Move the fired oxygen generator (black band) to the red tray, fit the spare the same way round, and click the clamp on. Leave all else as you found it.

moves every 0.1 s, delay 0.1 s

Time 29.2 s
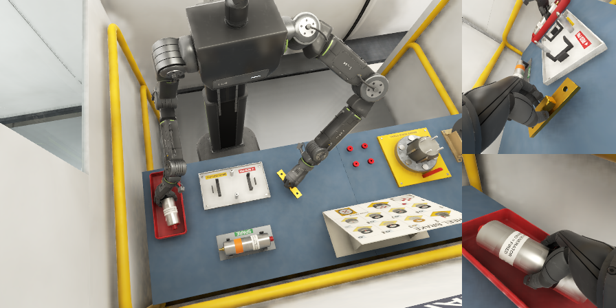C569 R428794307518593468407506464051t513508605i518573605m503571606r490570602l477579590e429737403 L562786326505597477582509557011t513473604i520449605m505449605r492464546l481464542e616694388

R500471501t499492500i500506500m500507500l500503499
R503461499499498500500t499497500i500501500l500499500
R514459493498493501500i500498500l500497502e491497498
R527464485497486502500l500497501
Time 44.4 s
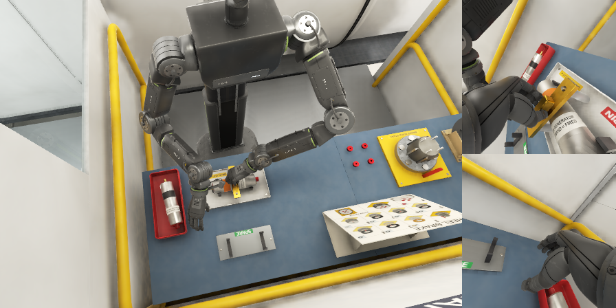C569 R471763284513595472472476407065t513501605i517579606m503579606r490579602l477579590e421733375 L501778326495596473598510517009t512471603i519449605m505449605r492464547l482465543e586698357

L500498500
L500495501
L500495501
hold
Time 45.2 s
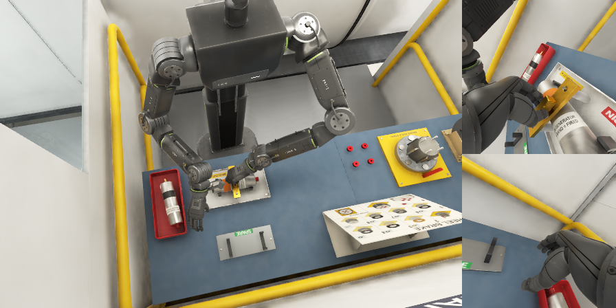C569 R471763284513595472472476407065t513501605i517579606m503579606r490579602l477579590e421733375 L501777326496596474598509517010t513472604i520449605m508449605r492464547l482464543e586697357

L500499502m496499500
Lt499501500i500498500m499498500
L501499501t499501499i500498499m500498499
L501495501t500505500i500495500m500495500r500501501l500501501
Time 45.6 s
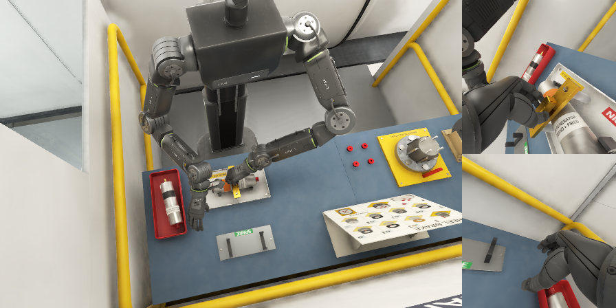C569 R471763284513595472472476407065t513501605i517579606m503579606r490579602l477579590e421733375 L500776326495596474598509517015t513475604i520447605m505447606r492464547l482464543e586697357

L500490501t500511500i500490500m500490500r500501504
L500483501t500514500i500487500m500486500r500501503l500501502e503485494
L502476502t500510500m500490500r500502503l501501505
L512468504500499500500r500502503l501501504
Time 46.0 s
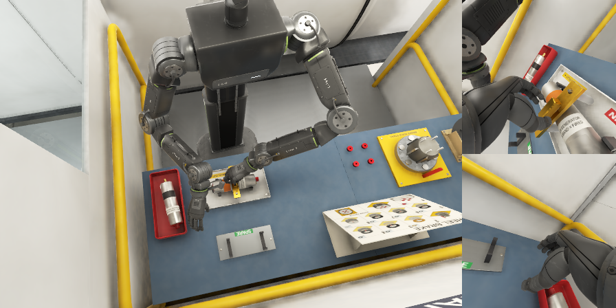C569 R471763284513595472472476407065t513501605i517579606m503579606r490579602l477579590e421733375 L501772326495596474598509517038t513486604i520435605m505435605r492465551l482466545e587695356

L525464506501497500500l500500503
L540469509501494500500r500500502l500500501
L550478512502492501500l500500501
L554486513502492501500r500500501
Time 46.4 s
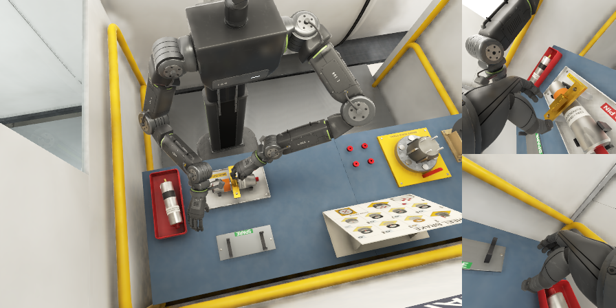C569 R471763284513595472472476407065t513501605i517579606m503579606r490579602l477579590e421733375 L510760328497597474597509521044t513489604i520432605m505432605r492467554l482466549e596685358

L552489512502493500500r500500501
L542492509501494500500
L529494507501496500500r500499501l500501501
L516498504
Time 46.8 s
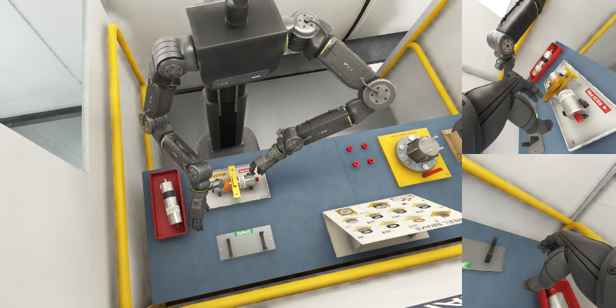C569 R471763284513595472472476407065t513501605i517579606m503579606r490579602l477579590e421733375 L528756332498597476595510530044t513489604i520432605m505432605r492467555l482467549e612679371

hold
hold
L500500501
hold
hold
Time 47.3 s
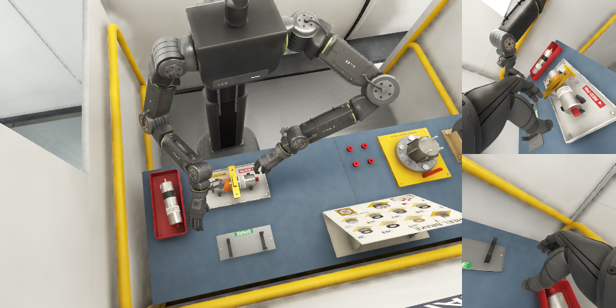C569 R471763284513595472472476407065t513501605i517579606m503579606r490579602l477579590e421733375 L530756333498597476595509531044t513489604i520432605m505432605r492466555l482467550e613678372

L499500501500499500500
hold
hold
hold
hold
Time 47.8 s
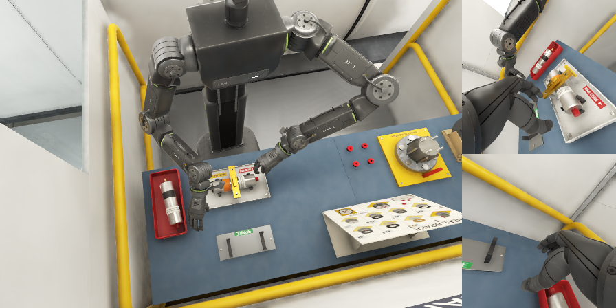C569 R471763284513595472472476407065t513501605i517579606m503579606r490579602l477579590e421733375 L530756333498597476594509531044t513489604i520432605m505432605r492466555l482467550e613678372

hold
hold
hold
hold
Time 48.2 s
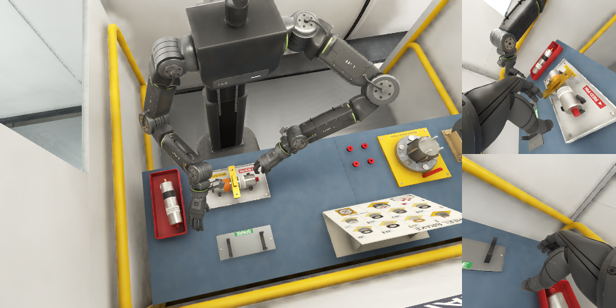C569 R471763284513595472472476407065t513501605i517579606m503579606r490579602l477579590e421733375 L530756333498597476594509531044t513489604i520432605m505432605r492466555l482467550e613678372

hold
hold
hold
hold
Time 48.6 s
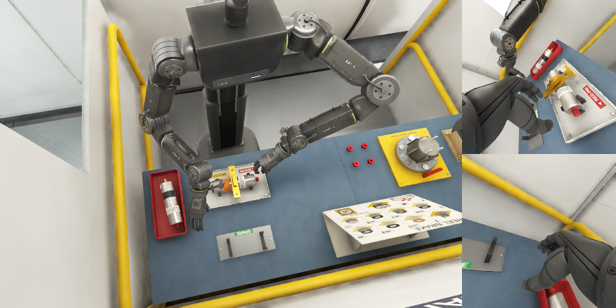C569 R471763284513595472472476407065t513501605i517579606m503579606r490579602l477579590e421733375 L530756333498597476594509531044t513489604i520432605m505432605r492466555l482467550e613678372

done
